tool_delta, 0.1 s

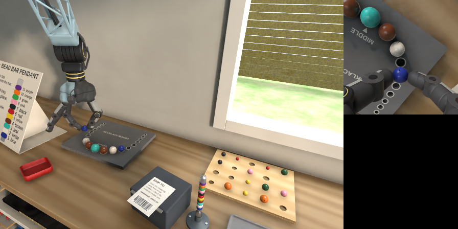R -319 398 693, 0 100 0, -99 0 -11, 19, tips 0 -22 176, 30 111 167, 0 20 178, -30 116 165. Camera 480, 2 44 90, 100 -3 0

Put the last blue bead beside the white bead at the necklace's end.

R499501519500500500485t500503499i500500499m500496499r500502498
